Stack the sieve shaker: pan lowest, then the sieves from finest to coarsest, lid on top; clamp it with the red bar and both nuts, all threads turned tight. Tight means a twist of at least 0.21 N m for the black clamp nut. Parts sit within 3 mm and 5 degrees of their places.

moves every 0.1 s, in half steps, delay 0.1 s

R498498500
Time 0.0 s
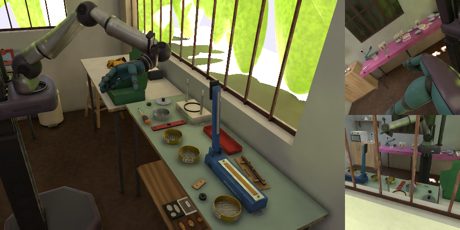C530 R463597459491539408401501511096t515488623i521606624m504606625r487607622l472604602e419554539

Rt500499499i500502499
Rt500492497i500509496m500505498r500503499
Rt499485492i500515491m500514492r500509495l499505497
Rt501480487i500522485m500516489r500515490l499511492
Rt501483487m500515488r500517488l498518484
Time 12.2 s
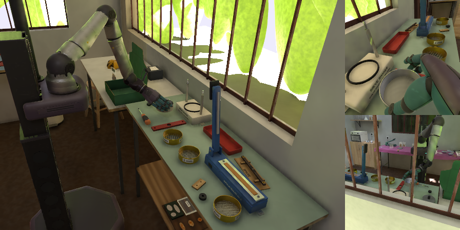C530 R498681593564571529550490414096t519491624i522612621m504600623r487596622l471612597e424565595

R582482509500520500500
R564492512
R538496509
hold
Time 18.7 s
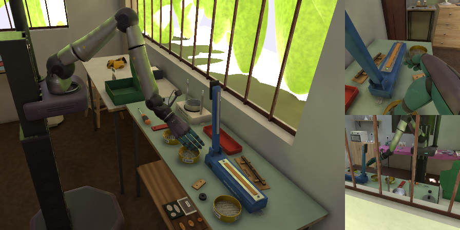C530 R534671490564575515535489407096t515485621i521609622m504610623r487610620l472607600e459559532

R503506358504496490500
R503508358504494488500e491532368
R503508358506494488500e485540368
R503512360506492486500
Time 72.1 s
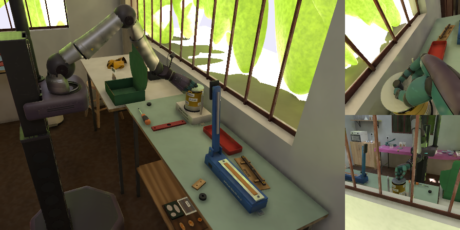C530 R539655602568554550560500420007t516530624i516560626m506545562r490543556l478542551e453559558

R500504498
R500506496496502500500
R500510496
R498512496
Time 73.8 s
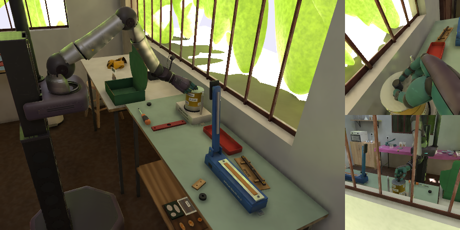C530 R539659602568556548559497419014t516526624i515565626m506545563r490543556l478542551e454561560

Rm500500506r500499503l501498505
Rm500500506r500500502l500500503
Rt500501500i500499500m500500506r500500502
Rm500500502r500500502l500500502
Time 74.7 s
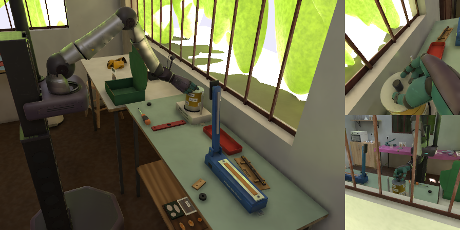C530 R539659602568556548559497419021t515522625i515573626m506543574r490541564l478540559e454561560

R473464477l501499501
R459442465
R449432460
R453434464
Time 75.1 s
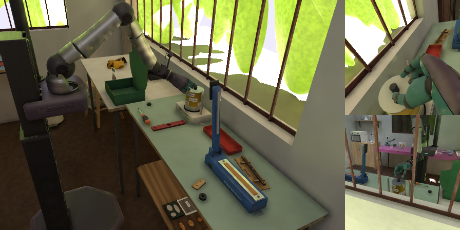C530 R535653599568556548559497419021t515522625i515573626m506543574r490541566l479539560e451556558

R461448471
R477468483
hold
R496494496
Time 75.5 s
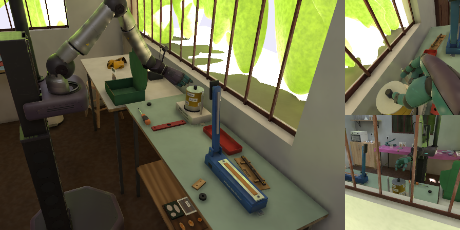C530 R529645594568556548559497420021t515522625i515573626m506543574r490541566l479539560e445547554

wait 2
Rt500499500i500501500
Rt500492501i501509502m499501509
Rt500480501i504521501m498514534
Rt500474500i506524500m498537547
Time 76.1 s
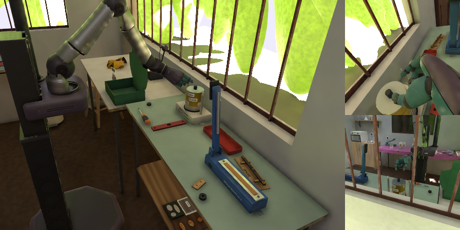C530 R529645594568556548559497419028t515517625i516579627m506543580r490541566l479539560e444546554

Rt500476498i505520498m500558539
Rt500484497i505513497m502544517
Rm502529502
Rm501512499
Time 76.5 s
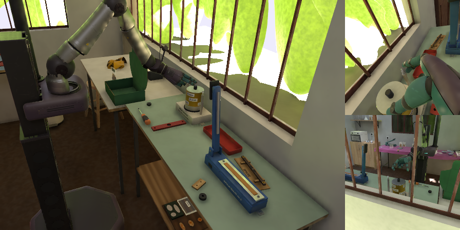C530 R529645594568556548559497419092t515491624i521602625m505595626r490541566l479539560e444546554

Ri501504499
R492502492498500504500t500511501i501491500m500488500
R479510485492500512500m500488500
R463518473487500520500t500514501i500490500m500488500
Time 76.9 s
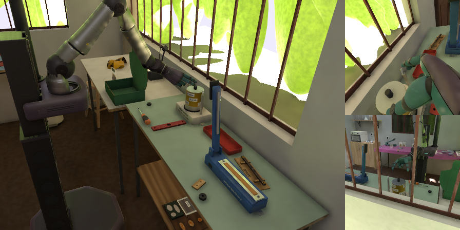C530 R528645594567557547559497419089t515494624i524597626m506599625r490541566l479539560e444546554

R447528466479500529500t500512500i500491499m500488500
R435534458475502535500t500512500i500490500m500488500
R428540456473502539500t500512500i500489500m500488500e484482487
R426540457473504539500t500503500i500499500m500499500
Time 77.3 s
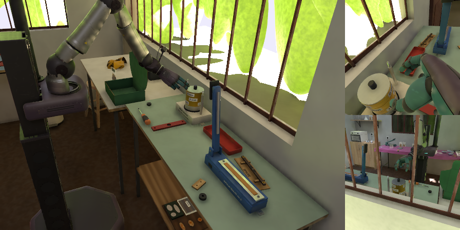C530 R519650588557572539559497419060t515509624i524584626m506584625r490541566l479539560e441543552

R425542459475506541500t500506500i500498500m500498500r500500498l500500498
R425542461475508541500t500503500i500496500m500497500r500499500l500500499
R425544463475510541500i500495500l500501500
R427546465475512541500t500502500i500498500m500498500r500500501l500500501
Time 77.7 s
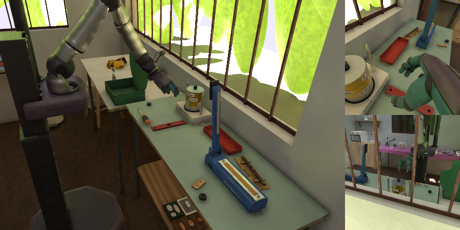C530 R506658581540588526557499418049t515515625i524580626m506580625r490540565l479539559e439541551

R429550464475512541500t500508499i500497499m500496499r500501498l500500499
R433554468477514541500t500500499i500499500m500499500r500500501l500499500
R439560468477514541500t500498500r500500501
R453566470479514537500i500501500l500500501
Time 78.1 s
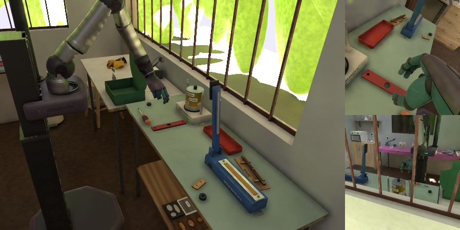C530 R494667575520597511551500414043t515519624i524577625m506577625r490540565l479539559e441543551

R469570473483512533500
R489566478487510526500
R507556484
R516540489496504510500
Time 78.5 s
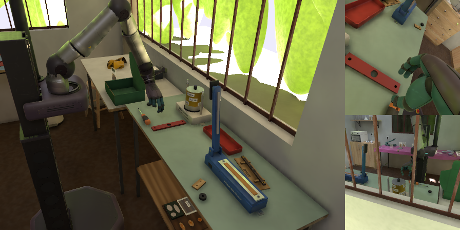C530 R489678571502600501545500411046t515516624i524578625m506577625r490540566l478539560e449551552

hold
R506508498
hold
hold
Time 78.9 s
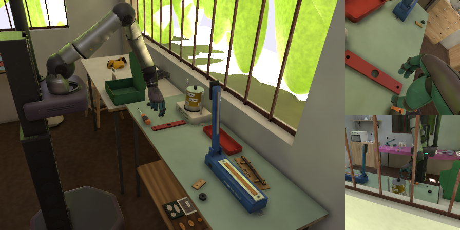C530 R491682570499600500544501410047t515516624i524578625m506577625r490540566l478539560e453556553

hold
R500498498
hold
R500498498
hold
R500498500
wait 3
R514514498
R532530499
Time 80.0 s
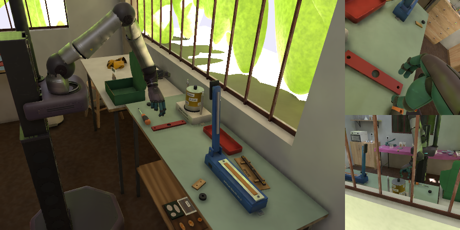C530 R491682570499600500544500410047t515516624i524578625m506577625r490540566l478539560e453556553

R552550500
R562560500
R560566500
R550566498500498498500
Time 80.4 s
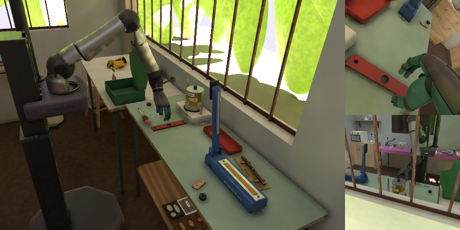C530 R499690571499600500544500410047t515516624i524578625m506577625r490540566l478539560e457563554

R532558499
R518546499
R506528500
hold
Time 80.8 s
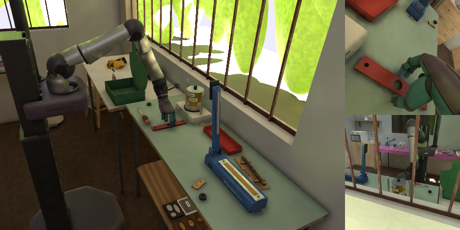C530 R505700571500600500545500410047t515516624i524578625m506577625r490540566l478539560e462573556

R500504498
hold
hold
Rt500506500i500495500m500495500
hold
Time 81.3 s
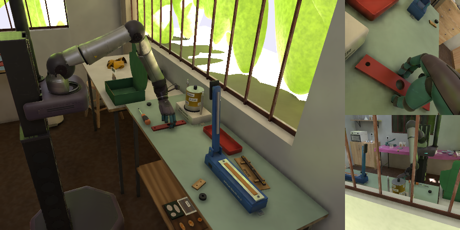C530 R505701571500600500545500410047t515516624i524578625m506577625r490540566l478539560e463574556

Rm500495500
Rt500504500i500496500m500495500
Rt500504500i500496500m500495500
Rt500504500i500496500m500495500
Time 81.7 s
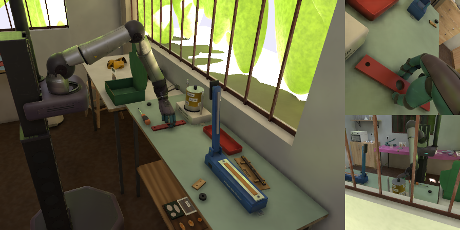C530 R505701571500600500545500410035t515521624i524572625m506572625r490540566l478539560e463574556

Rt500501500i500501500m500499500
Rt500507498i500498499m500497498r500500499l501500499
Rt501514497i499495499m500494498r500500497l501500497
Rt501518496i499492499m500491497
Rr500500497l501500497
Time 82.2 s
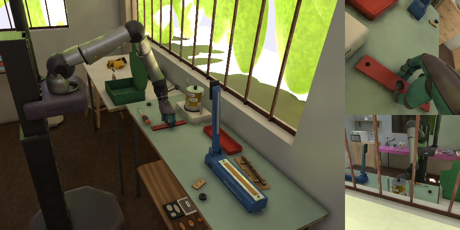C530 R505701571500600500545500410031t515524624i524570625m506570625r490540564l479539558e463574556

Rt501517496i499491498m500490497r500500497l501500497
Rr500500497
Rr500500497l500500498
Ri499492498r500500497l500500498
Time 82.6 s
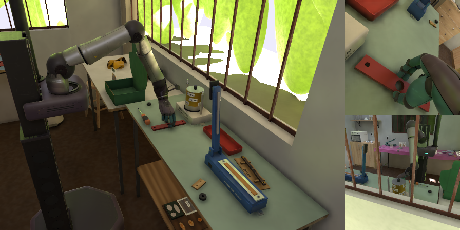C530 R505701571500600500545500410030t515524624i523569625m506569625r490540561l480539555e463574556

hold
Rr500501497l500501498
hold
R498500500
R498502500r499501499l500501499
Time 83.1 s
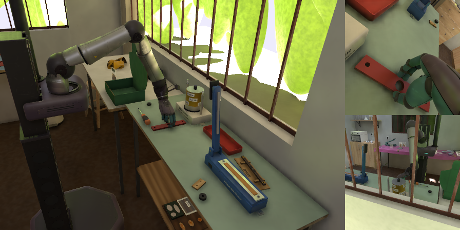C530 R505701571500600500544500410030t515524624i523569625m506569625r491541557l479540552e463574556

hold
hold
Rr500502499l500501500
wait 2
R498476498
R498454496500498500500
R496436490500490500500
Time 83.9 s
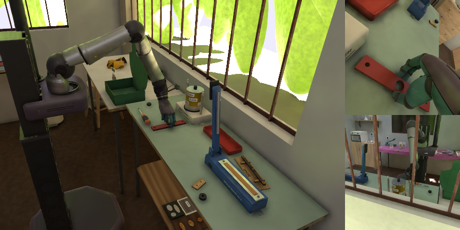C530 R505701571500600500545500410030t515524624i523569625m506569625r490543556l478542551e462574556

R493434484500480500500t502515496i500494499m499492498
R491440478500468500500
R491450474500458500500
R491460470500452500500t502517495i499493498
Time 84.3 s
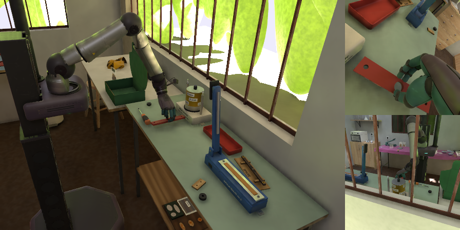C530 R504690569500600500553500415024t515527624i524566625m506566625r490543556l478542551e459565553

R493466468500450500500
R495470470500450500500
R497472470500452500500
R499474472500452500500
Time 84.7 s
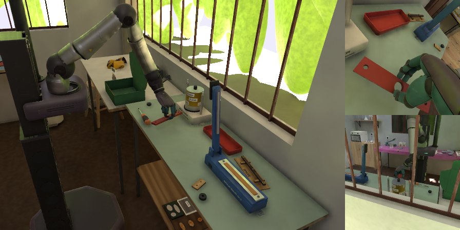C530 R503685565500600500574500433023t515527624i523566625m506566625r490543556l478542551e454556548

R501474472500452500500
R503472474500450500500
R507470476500450500500
R513468478500450500500
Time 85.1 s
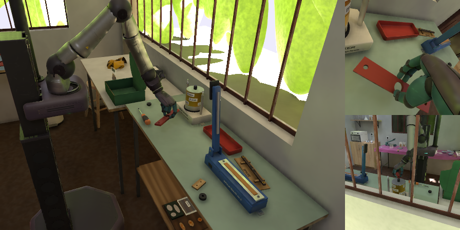C530 R504680560500600500590500455023t515527624i523566625m506566625r490543556l478542551e450549542

R517468479500452500500
R521464481500452500500
R525458485500452500500
R530450489500450500500
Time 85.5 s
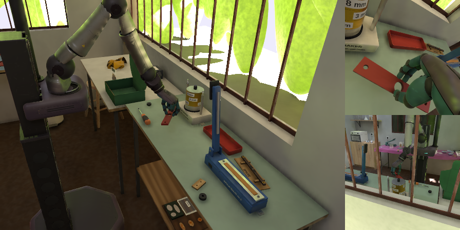C530 R507675557500600500598500482023t515527624i523566625m506566625r490543556l478542551e447545536

R536440495502450500500
R540428501502450500500
R548416508502452500500
R555404520500452500500
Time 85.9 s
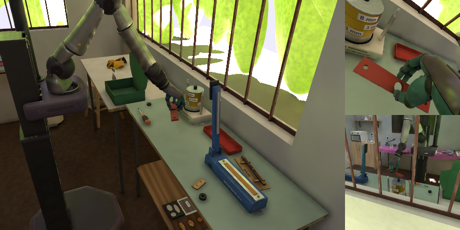C530 R512667556499600500599501511023t515527624i523566625m506566625r490543556l478542551e442540531

R559398534500454498500
R560406552500458498500
R556424562500466500500
R546454562500478500500
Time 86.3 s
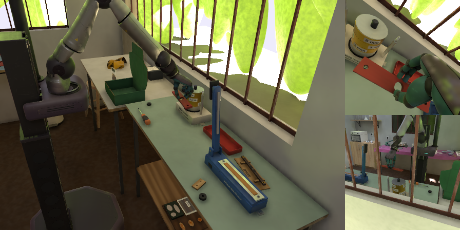C530 R522651561500600500593500537023t515527624i523566625m506566625r490543556l478542551e436536540

R532480555500488500500
R517496535
R507500518
hold
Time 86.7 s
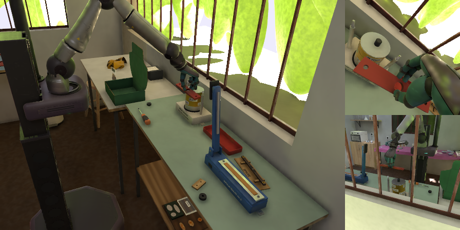C530 R528646570500600500589500546023t515527624i523566625m506566625r490543556l478542551e437538546

hold
hold
R507500524500500502500
R516500549
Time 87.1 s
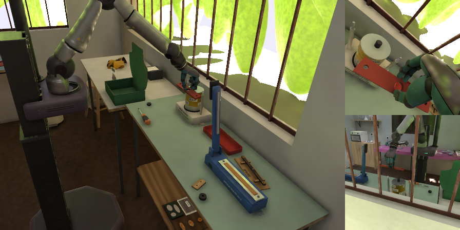C530 R529646571500600500589500546023t515527624i523566625m506566625r490543556l478542551e437539547

R527502585498502504500
R536504605498502506500
R540504617496502506500
R540504619496502506500
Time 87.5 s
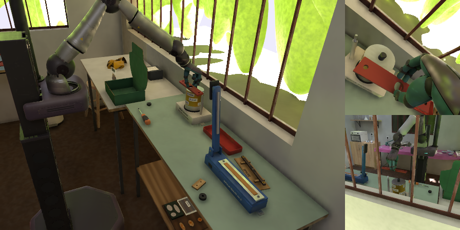C530 R534647584497600499589503545023t515527624i523566625m506566625r490543556l478542551e439543556

R536506609498502506500
R529508593498502504500
R520512561
R511516534
